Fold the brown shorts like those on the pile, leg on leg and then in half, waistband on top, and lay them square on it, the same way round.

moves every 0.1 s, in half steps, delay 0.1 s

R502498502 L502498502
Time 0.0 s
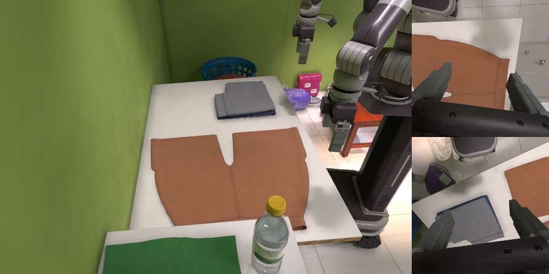C541 R590627513500600500485500401094e645537539 L583634397500600501486501401094e629541435

B500503502
B501512506
B502524510
B502535515
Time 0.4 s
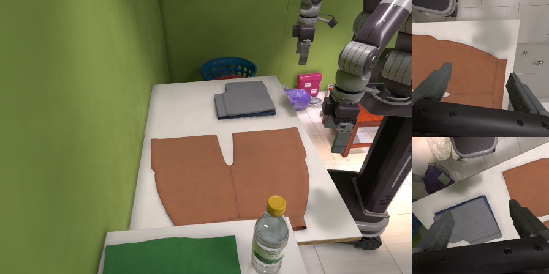C541 R589627507500600499487499401094e643537533 L584633392500600500487500401094e629541429

B503545520
B503552524
B503558527
B503561528
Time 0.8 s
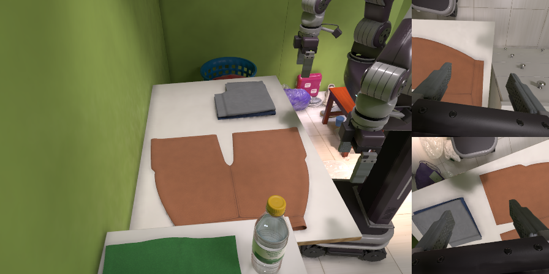C541 R584627478500600500494500400094e637537509 L587634362500600501495501400094e630541404

B504561528
B504559527
B503555525
B503548522
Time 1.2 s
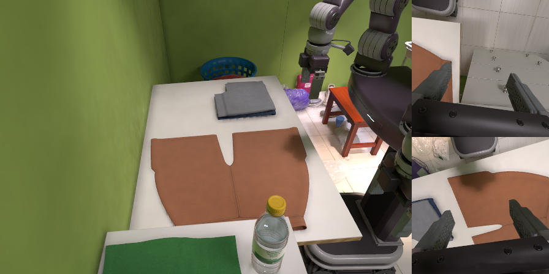C541 R581627444500600500502500400094e631537480 L594634329500600501503501400094e634541375

B502539518
B502530513
B501518508
B501507504
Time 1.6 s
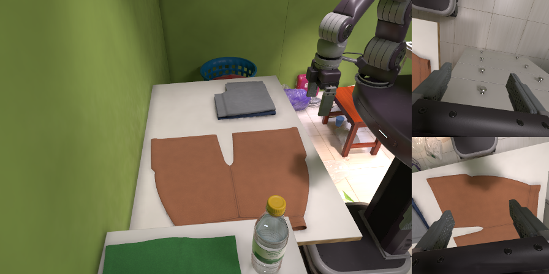C541 R582627426500600500507500400094e630537465 L599634312500600501507501400094e636541360

hold
hold
hold
hold
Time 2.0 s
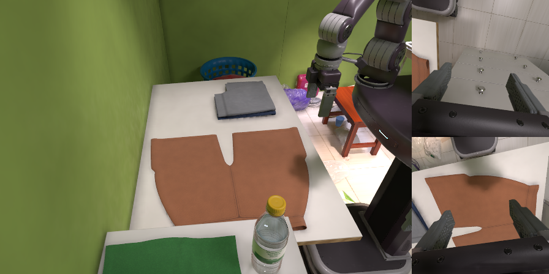C541 R581627427500600500507500400094e629537464 L599633313500600501507501400094e636541360

R504506508 L495502514500502500500
R503514524500500500497 L488502535500504500497
R502520534500502500500 L486504549
R504524538 L483508555500504500500
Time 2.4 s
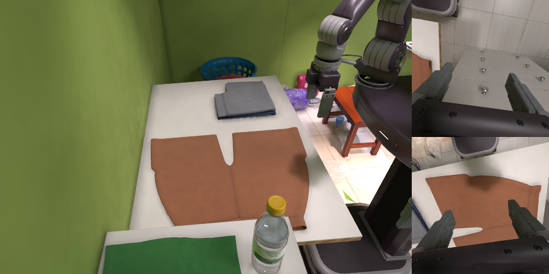C541 R582630431500600500506500400091e629537465 L597635319500600501506501400091e636540363

R504528538 L481512557500506502500
R504532538500502500495 L479516561500506502495
R504536542 L477520567500506500500
R504540546500502500497 L475524569500506500497
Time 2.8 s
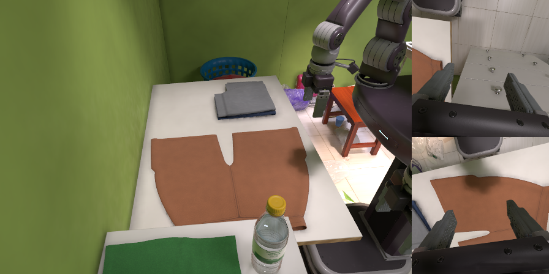C541 R582638439500600500505500400086e628537467 L592639332500600500501500400086e635539368

R506544548 L473530571502508502500
R506546548500502502497 L473534571502508502500
R506548548502502502500 L473538569502508500500
R508552546502502500497 L471542569502508500495
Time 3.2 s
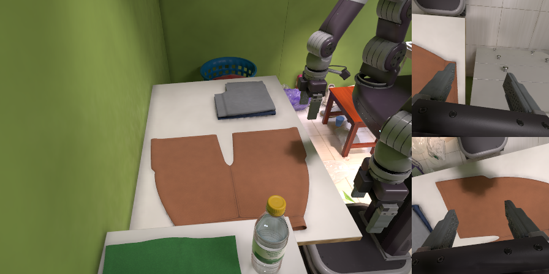C541 R583648450500600500504500400080e624539469 L586647347501600500495500400083e630541371

R508556544 L469546565500508502500
R506556544500502500500 L471550561500506502497
R506556542 L473550557502506502500
R508556538502502502495 L474552551502508502497
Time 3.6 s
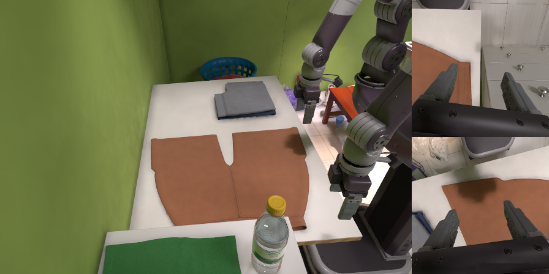C541 R584661459501600500502500400077e616544470 L579658361500600499490499400075e621546374

R508556534502502502500 L474554545502506502500
R508556532 L474554539502506502500
R507554530500502502500 L476558533502506500500
R507552526500502502496 L479560531500506502496
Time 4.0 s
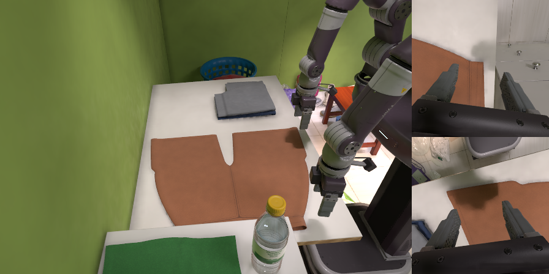C541 R585674466500600500501500400072e607551471 L573671369501600500485500401072e610554377

R507550522 L481560527500504502500
R507548520 L483558521502504502500
R505542518 L485554517502504502500
R505536514500502500500 L487550513
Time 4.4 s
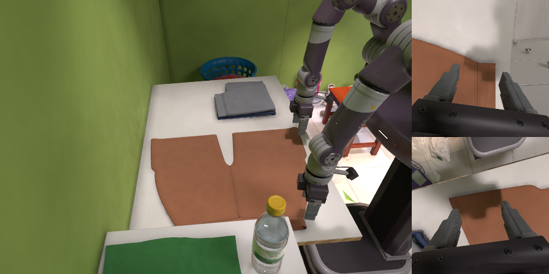C541 R586685471500600500501500400068e599560473 L569684374501600500482500402068e601564378

R506532510 L489542512500502502500
R506526508500500500503 L490534508500502502503
R504512506e502514504 L496518504e488516499
R502502502500500502497 L500504502500502500495
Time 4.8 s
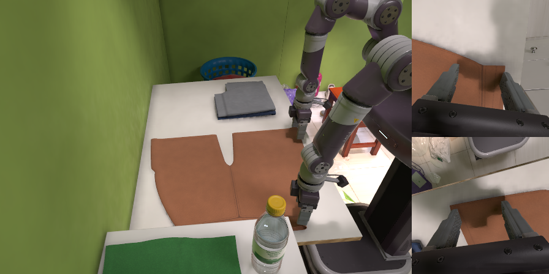C541 R587691473501600500500500400071e596565474 L567691376500600500481500402071e596570379

R502498500
L502498500500500502500
hold
hold
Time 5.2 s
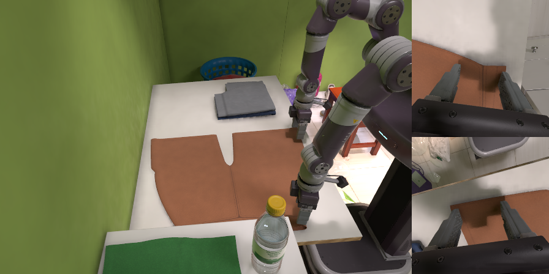C541 R587691473500600500500500400066e596565474 L567691376500600500480500402066e596570379

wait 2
R502498500
R502496500 L504496500
hold
L502498500
hold
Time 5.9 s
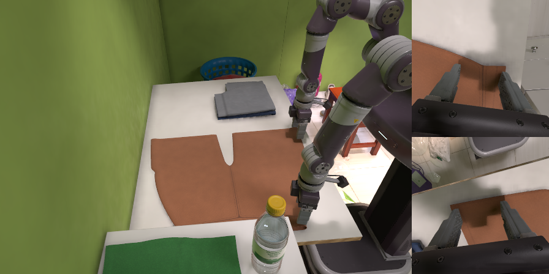C541 R587691473500600500500500400066e597565474 L567691376500600500480500402066e596570379

R502500500
R502502500 L502500500
R502504502 L502504500
R502506502 L502506500
R500506500 L502506500
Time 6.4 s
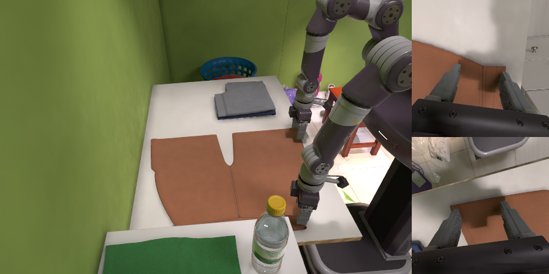C541 R587692473500600500500500400066e596566474 L567692376500600500480500402066e596570379

R500506500 L500506500
R502506502 L500506500
R502506502 L502504502
R502506502 L502504502
